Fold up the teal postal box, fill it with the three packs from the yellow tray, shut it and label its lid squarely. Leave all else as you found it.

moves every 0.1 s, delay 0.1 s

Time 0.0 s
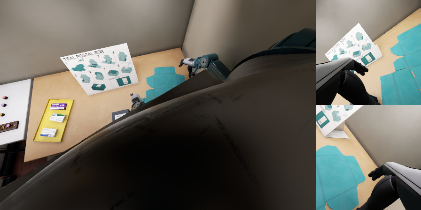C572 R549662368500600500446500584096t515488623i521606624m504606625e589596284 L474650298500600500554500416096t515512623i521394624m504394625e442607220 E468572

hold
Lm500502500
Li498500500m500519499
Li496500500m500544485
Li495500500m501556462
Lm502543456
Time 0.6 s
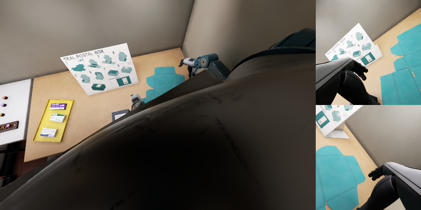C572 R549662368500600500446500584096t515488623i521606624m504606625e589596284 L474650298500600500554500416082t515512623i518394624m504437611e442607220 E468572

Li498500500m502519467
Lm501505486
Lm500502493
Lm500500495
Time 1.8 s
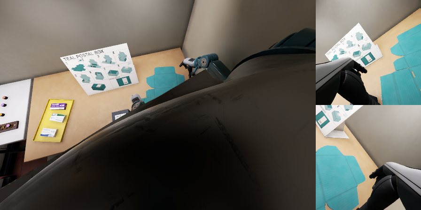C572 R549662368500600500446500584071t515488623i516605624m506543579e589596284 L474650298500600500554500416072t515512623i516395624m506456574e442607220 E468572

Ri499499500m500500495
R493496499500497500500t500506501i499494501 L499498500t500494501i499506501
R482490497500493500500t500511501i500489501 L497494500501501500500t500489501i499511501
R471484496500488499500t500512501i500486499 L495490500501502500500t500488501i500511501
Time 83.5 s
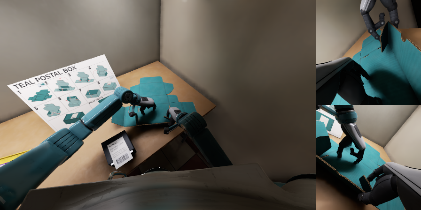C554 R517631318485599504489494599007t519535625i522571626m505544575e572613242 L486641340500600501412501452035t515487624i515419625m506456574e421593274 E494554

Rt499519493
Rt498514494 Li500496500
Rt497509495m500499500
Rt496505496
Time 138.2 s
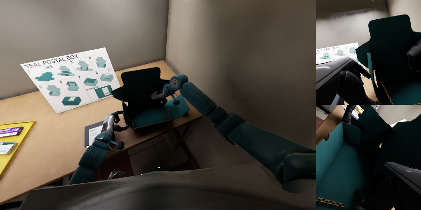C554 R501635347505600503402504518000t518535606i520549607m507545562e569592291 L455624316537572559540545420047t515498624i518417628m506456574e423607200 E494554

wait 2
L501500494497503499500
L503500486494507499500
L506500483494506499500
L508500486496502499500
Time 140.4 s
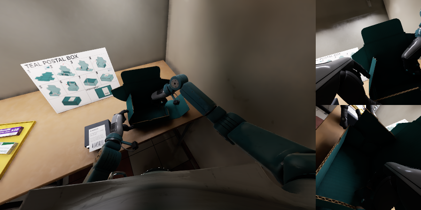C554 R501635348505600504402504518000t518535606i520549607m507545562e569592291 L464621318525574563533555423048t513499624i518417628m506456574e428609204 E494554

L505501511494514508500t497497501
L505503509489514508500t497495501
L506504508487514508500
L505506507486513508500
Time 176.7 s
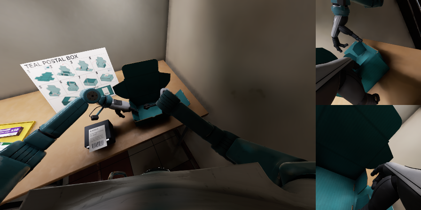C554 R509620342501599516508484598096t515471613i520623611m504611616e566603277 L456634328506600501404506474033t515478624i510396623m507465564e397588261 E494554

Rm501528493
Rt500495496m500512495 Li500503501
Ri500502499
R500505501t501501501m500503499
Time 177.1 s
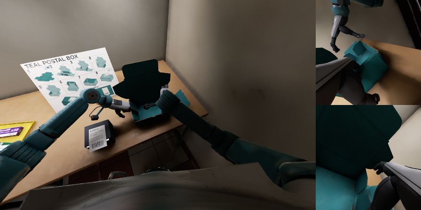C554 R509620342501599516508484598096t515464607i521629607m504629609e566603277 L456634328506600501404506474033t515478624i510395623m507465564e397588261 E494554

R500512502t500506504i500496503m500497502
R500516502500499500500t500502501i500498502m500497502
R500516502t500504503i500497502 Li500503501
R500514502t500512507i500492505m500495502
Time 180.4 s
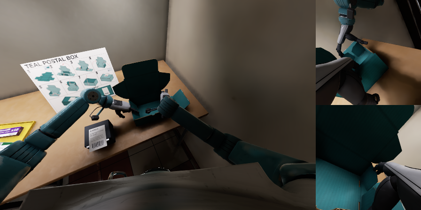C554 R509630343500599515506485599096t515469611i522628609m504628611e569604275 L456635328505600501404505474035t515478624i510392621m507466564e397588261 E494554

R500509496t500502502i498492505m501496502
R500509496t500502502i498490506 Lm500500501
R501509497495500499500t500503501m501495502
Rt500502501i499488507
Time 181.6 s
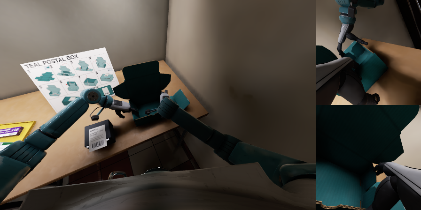C554 R509630342500599516507484598096t515475615i521626610m504624613e569604274 L456635328505600501404505473034t515478624i511393622m507466564e397588261 E494554

R501511497t500504502i499483508m501495502 L501500504502490497500t503470490i505546502m499494506
R502513496t499504502i499482508 L502500503502495496500t503468487i504551498m500496503
R502513495t500504503i500490506m500499501 L501499502502499496500t502481492i503546498m500497502
R502514495t500499500i500492505m500501500 L499499501502501495500t500499500i503536498
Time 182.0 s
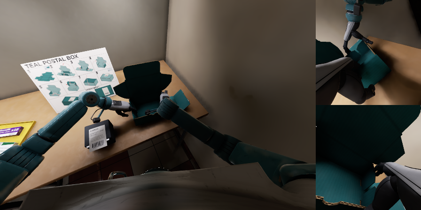C554 R508631341500599517507483598096t514480617i521627610m504621614e569605273 L457634329512599504408513463000t518447613i515409626m508463562e396590257 E494554

R501514495t501494497i500493504m500502499 L497500500502501495500t496540511i501511499m499494511
Rt501496498i500490506m501499501 L497501499502501496500t497540510i500511498m498494513
Rt500499500i500487508m501497502 L497500499502502497500t498533507i500513499m498493514
R501510498t500503502i500486509 L499499500502502497500i500518499m499493511
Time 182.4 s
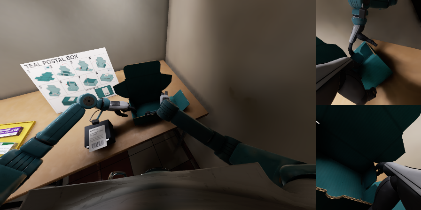C554 R509631341500599517507483598096t515476616i521631608m503624613e569605273 L457634329519598507409520463030t515479624i515407624m507462567e396591255 E494554

Rt500504502i500485509m501496502 Li500521500m499492510
Rt500504502m501496502 Li501524500m499491510
R500500501500500500500t500504501i499484509 L500501501500500500500i501526500m499490510
Rt500504501m501496501 Li501529500m499490511
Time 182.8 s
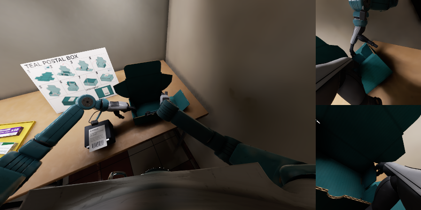C554 R509631341500598517507483598096t515480618i522629609m503622615e569605272 L457634329520598508410522463039t515488625i515406623m507462568e396591254 E494554

Rt500504501i499486507 Li501531500m499489512
R500504499t500499500i500492505m501500500 Li501533499
Rt500494498i500494504 Li502536499m498488513
R500506498496500500500t500495498i500493504m500500501 L501499500i502538498
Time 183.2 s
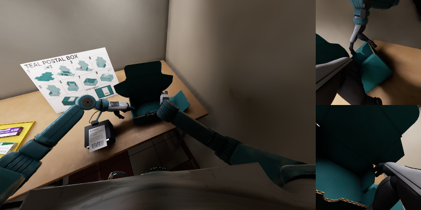C554 R509630341500598520507480598096t515482619i521623613m504619616e569605272 L457634329520598508410522462039t515488625i515407624m507461568e396591254 E494554

R501512497491500500500t500499499i500491505m500499501 L501498499502503499500i503540498m498487514
R502517496488500499500t500503501i500489506m500497502 L501497498503505498500i502541497
R500500501500500500500t500504502 L500500501500500500500
Rt500504502i501485508
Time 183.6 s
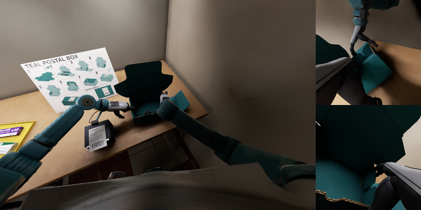C554 R509631341500599517507483598096t515480618i521627611m502620616e569605272 L457634329521597508410522463039t515488625i515407624m507461568e396591254 E494554

Rt500505502i500487506m501497501
Rt500501500i501494503m501500500 Lm498487513
R500504500t500499499i501495502 Li502540496
Rt501498499i501495503
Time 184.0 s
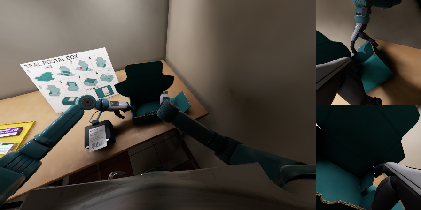C554 R508629341500598521507480598096t515482618i520619616m504617618e569605272 L457634330520598508411522460038t515488625i516408624m507461568e396591254 E494554

R500509499494500500500t501499500i501494503m500500501 L500500498502504498500
R501517497489500499500t500501501i501493504m500499501 L501499497504506495500
R502521497487500498500t500503502i501491505m500498502 L500499497504507495500i501541495
Rt500504502i501487507m501496502
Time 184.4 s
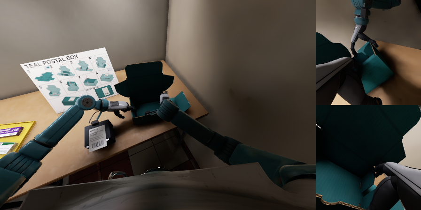C554 R508631341500599517507483598096t515481619i520627612m503618618e568605273 L457634330524597509411526463038t515488625i516409624m507461568e396592254 E494554

R500500502501500500500t500505502i501483509 L499501502499499500500
Rt500501500i501484509m502497501
Rt500500499m501499500 L501499500501501500500
R500500501i500498501
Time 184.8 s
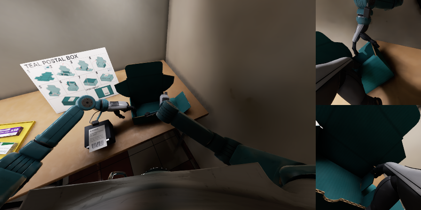C554 R508630340500598519507481598096t516482619i521612620m504615620e569606271 L457634330523597509412525460037t515488625i515410624m506461568e396592253 E494554

Rt500501500
R500501501497500500500t500501501i500499500 L500500499501503499500
R501506500494500500500t500502502m500499501 L500500497502505498500
R502511499491500500500i500499501 L500499495503506498500
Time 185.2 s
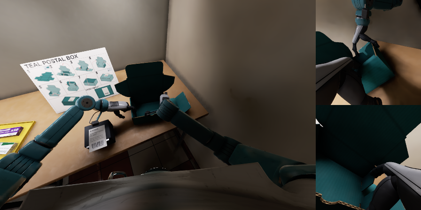C554 R508631340500599516507484598096t514482619i521611620m504615619e568605272 L457634330524597509411526462037t515488625i515410624m507461568e396592253 E494554

R501510499 L500499496502506498500
Lm499486514
R501505501 L501498499501503499500
L501498499
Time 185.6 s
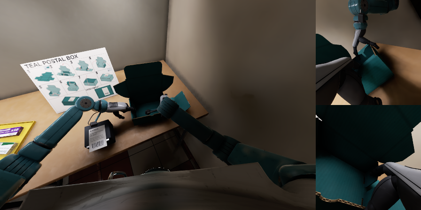C554 R509633339500600509507491599096t514481619i521611621m504614620e567605273 L457634329526596510411528465037t515488625i514410624m508461567e396592252 E494554

hold
hold
L501500499
L501502499
L501504499
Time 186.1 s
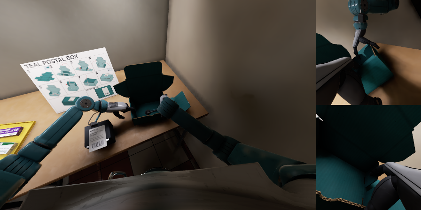C554 R509633339500600509507491599096t514481619i521611621m504614620e568605273 L457635329526596510411528464037t515488625i513410624m508461567e396592252 E494554

L501504499
L502505499
L502506499m497487515
L502508498
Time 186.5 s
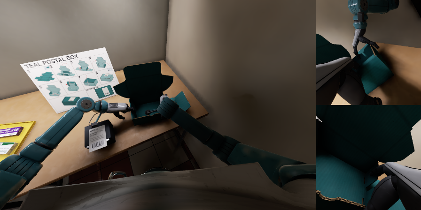C554 R509633340500600509507491599096t515481619i521611621m504614620e567605273 L457636329527596511411529464037t515488625i514410624m508461567e396593252 E494554

L502509497
L502511496
L502513496
hold
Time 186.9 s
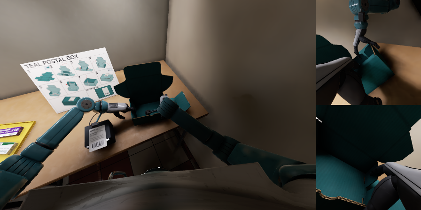C554 R509634340500600509507491599096t515482619i521611621m504614620e567605273 L457636330528595512412530464037t515488625i515411624m507462568e397593252 E494554

Rt500505501i500497501m500497501
Lm498486514
hold
Rm500499501
hold
hold
hold
hold
hold
Li502538496
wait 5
Li501538496
hold
hold
hold
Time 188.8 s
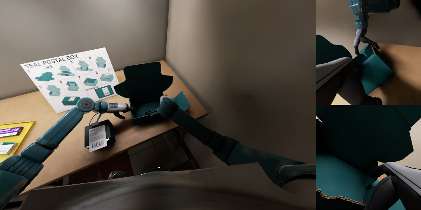C554 R509634340500600509507491599096t515486620i521608622m504611622e567605273 L457636330528595512412530464037t515488625i515410624m506462567e397593252 E494554

hold
hold
Li501537496
hold
hold
hold
Li501537497
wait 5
Lm499487515
hold
hold
hold
Lm499486514
hold
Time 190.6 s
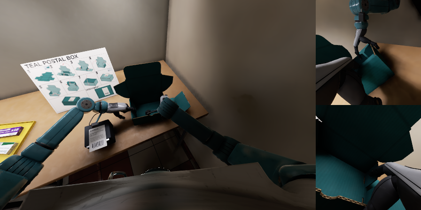C554 R509634340500600509507491599096t515486620i521608622m504611622e567605273 L457636330528595512412530465037t515488625i514410624m507462568e397593252 E494554

hold
hold
Li504538497
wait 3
Li505538497
hold
hold
Li504538496m497486514
hold
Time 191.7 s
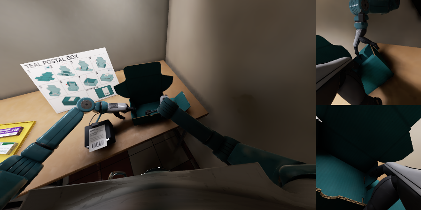C554 R509634340500600509507491599096t515486620i521608622m504611622e567605273 L457636330528595511412530465037t515488625i513410624m508461568e397593252 E494554

hold
hold
Lm497487515
hold
hold
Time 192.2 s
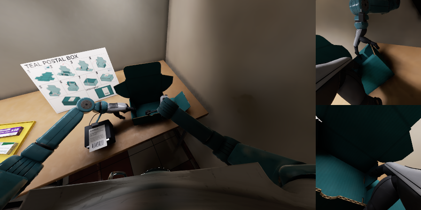C554 R509634340500600509507491599096t515486620i521608622m504611622e567605273 L457636330528595512412531464037t515488625i516410624m506462568e397593252 E494554

hold
hold
hold
Lm499486514
hold
Li502537497
hold
hold
hold
hold
Li501537497
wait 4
Li500538497
Li500538496
hold
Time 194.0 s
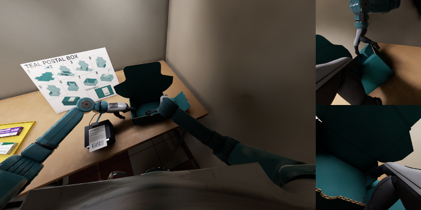C554 R509634340500600509507491599096t515486620i521608622m504611622e567605273 L457636330528595512412530464037t515488625i515410624m506461567e397593252 E494554

hold
hold
Lm499487515
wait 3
Lm499486514
hold
R500499502
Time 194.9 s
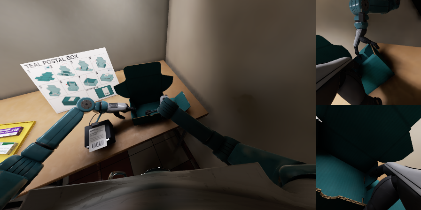C554 R509634340500600509507491599096t515486620i521608622m504611622e567605273 L457636330528595512412530465037t515488625i513410624m508462568e397593252 E494554

R500492502 L501514497
R501486502 L501515497
R501482501 L501517497
R500482502499501500500 L501517497499503503500i504537497
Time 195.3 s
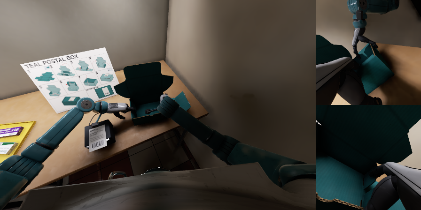C554 R509630340500600509507491599096t515486620i521608622m504611622e567605274 L457636330529595512412531465037t515488625i513410624m508461568e397593252 E494554

R500484502499502500500t501501501
R501488502499505499500t501502501i500499500
R501491503500509499500t501503501i500498501m500499500 L500517496
R501495504500510500500t500505502i500497502m500498501
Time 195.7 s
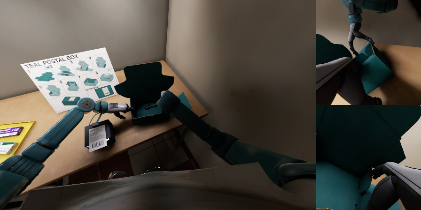C554 R510623340501600508514492599096t514486621i521607622m504611622e564604276 L457636330529595512412531465037t515488625i513410624m508461568e397593253 E494554

R501498503500506500500t501506502i500497502 Li504537497
R500499503t502508502i500496501m500497501
Rt502511503i500495501m500496501
Rt502513504i500493503m500493503
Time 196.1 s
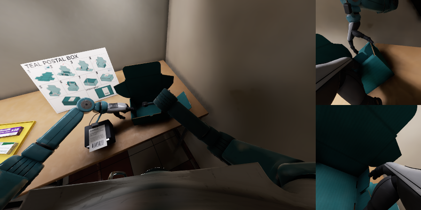C554 R510622340502600508519492598096t513488622i521602624m504608623e562604276 L457636330529595512412531465037t515488625i514410624m508461568e397593253 E494554

R500501502500500500500t502514504i500493503 L500501501500500500500
Rt503516505i500491503m500493502
Rt502516504
Rt502514503i500495501m500496500 Lm497486514
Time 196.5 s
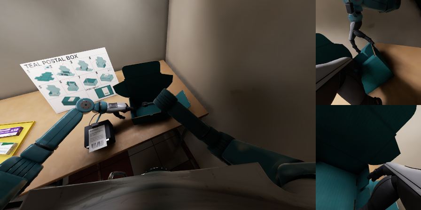C554 R510623339502600508519492598087t514496625i521594627m504601626e562604276 L457636330529595512413532462037t515488625i514410624m508461568e397593251 E494554

Rt501518502i500492500m500493500
Rt501487496i500514496m500508499 L501505498501504501500
R501501502502501500500t502481495i500517496m500510499 L502513495500506503500i502538496
R501501502503501500500t502478494i500517496 L502518493500507504500
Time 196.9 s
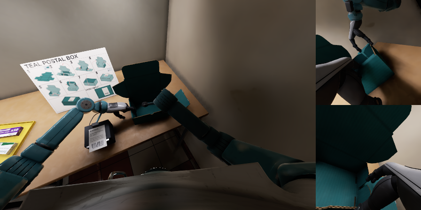C554 R510622340502600508519492598087t513496625i521596627m504600626e562604276 L457636330529595512412531463037t515488625i516410624m506461567e397593252 E494554

Rt503488496 L501519492
Rt503495498 L500519492499504504500
Rt502499500
Rt501502501 Lm499487514
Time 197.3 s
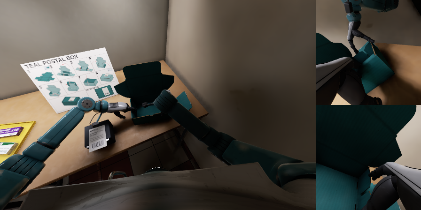C554 R510623340502599510520489597096t516478619i521606624m504607625e563604275 L457636331528595512411530465037t515488625i516410624m506461568e397593253 E494554

Rt500504502
Rt500505502 Li501538496m499487515
Rt500506502
Rt500507503
Rt500508503
R500500502t500508503
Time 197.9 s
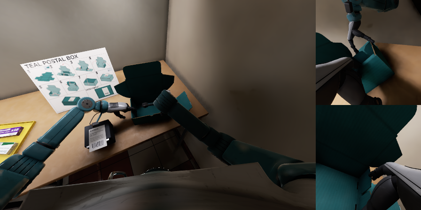C554 R510623340502599510520490597096t516481621i521606624m504607625e563604276 L457636331528595512411530465037t515488625i516410624m506462569e397593253 E494554

Rt500509503 Li500538496
Rt500509503 Lm500486513
Rt500510503
Rt501510503
Rt501510503 Li503538497
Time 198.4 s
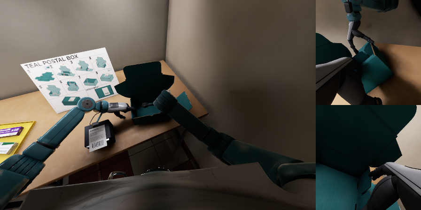C554 R510623340502599510520490597096t515484621i521606624m504607625e562604276 L457636330528595512411530465038t515488625i513410624m509461568e397593253 E494554

Rt501510503
Rt501510503 Li504538497
Rt501511503
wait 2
Rt501511503 Li505538497m496487514
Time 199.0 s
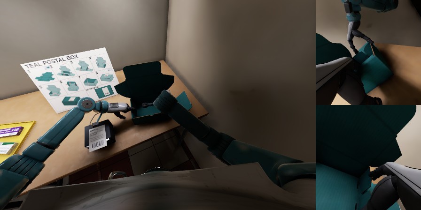C554 R510623340502599510520490598096t515485622i521606624m504607625e563604276 L457636330528595512411530465038t515488625i512410624m509461568e397593253 E494554

hold
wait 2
Rt501511504 Lm499487514
hold
Rt501512504
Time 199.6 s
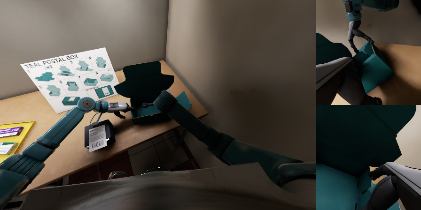C554 R510623340502599510520490598096t515486622i521606624m504607625e563604276 L457636331528595512411530465038t515488625i516409624m506461568e397593253 E494554

hold
hold
hold
hold
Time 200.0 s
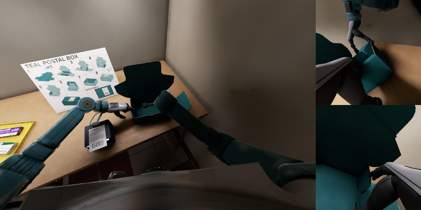C554 R510623340502599510519490598096t515487623i521606624m504607625e563604276 L457636331528595512411530465037t515488625i516410624m506461568e397593253 E494554

hold
Li501538497
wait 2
Rt502510502
Rt502509502
L500519493499504503500
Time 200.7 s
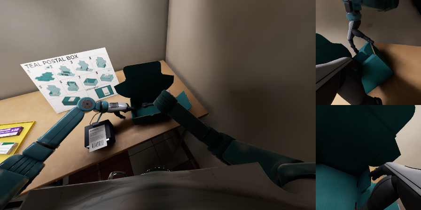C554 R510623340502599510519490598096t515488623i521606624m504607625e563604276 L457636331528595512411530465038t515488625i515409624m506461568e397593253 E494554

Rt501508502
Rt501508502 Li501539496
Lm499486513
Rt501507502
hold
Lm498487514
hold
Rt501507502
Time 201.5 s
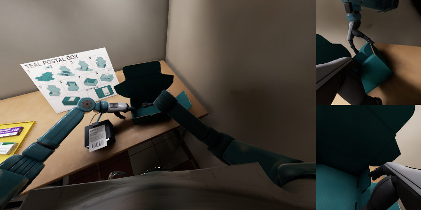C554 R510623340502599510520490597096t515487623i521606624m504607625e563604276 L457636330528595512411531465038t515488625i514409624m507461568e397593253 E494554

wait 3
Li503538497
hold
Rt501508502
hold
Rt501509502
Rt501509503
Rt501510503 Lm498487515
Rt501511503 Li503538497
hold
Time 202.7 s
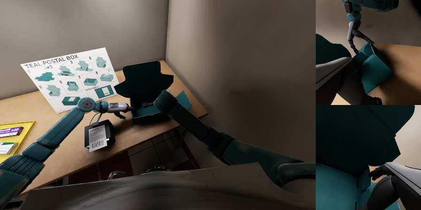C554 R510623340502599510519490598096t515489623i521606624m504607625e563604276 L457636330528595512411530465037t515488625i514409624m507462569e397593253 E494554

hold
Rt502510502
Lm498486513
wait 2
Li503538497
Rt502510503
hold
Lm498487514
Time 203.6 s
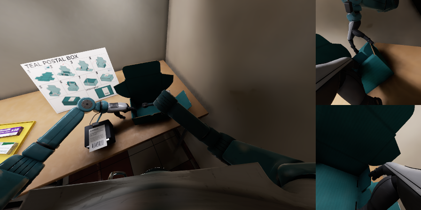C554 R510623340502599510520490598096t515489623i521606624m504607625e563604276 L457636330528595512412531465038t515488625i514409624m507461568e397593253 E494554

hold
Rt503510502
Lm498487514
Rt503509502
hold
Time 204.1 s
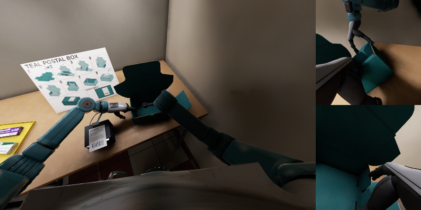C554 R510623340502599510519490598096t515490623i521606624m504607625e563604276 L457636331528595512412531465038t515488625i516409624m506461568e397593253 E494554

hold
hold
Rt502510502
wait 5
Li501538497
Rt503509502
hold
hold
hold
Li500538497
hold
hold
Lm500486514
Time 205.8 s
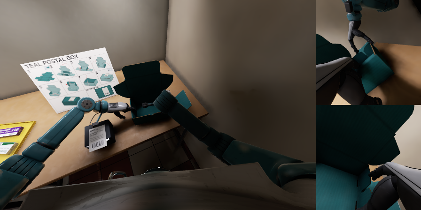C554 R510623340502599510519490598096t516491623i521606624m504607625e563604276 L457636331528595512412531465038t515488625i515409624m506461568e397593253 E494554

hold
Rt502509502
L500518495i503539497
hold
Li504539497
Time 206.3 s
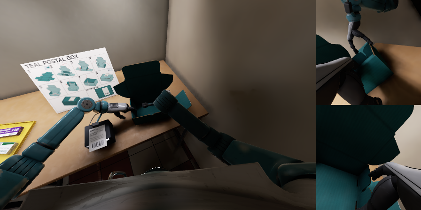C554 R510623340502599510519490598096t516491624i521606624m504607625e563604276 L457636330528595512411530465038t515488625i513409624m508461568e397593253 E494554

hold
Li505539497
hold
hold
hold
Lm497487514
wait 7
Li504539496
hold
hold
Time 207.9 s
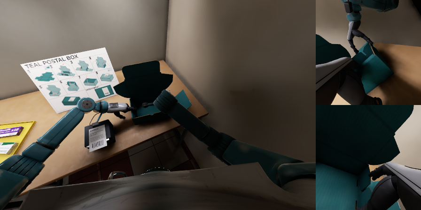C554 R510623340502599510519490598096t516491624i521606624m504607625e563604276 L457636330528595512411530465038t515488625i515410624m507461568e397593253 E494554

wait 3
Li503538497
Lm498486513
hold
Li502538497
Lm499487514
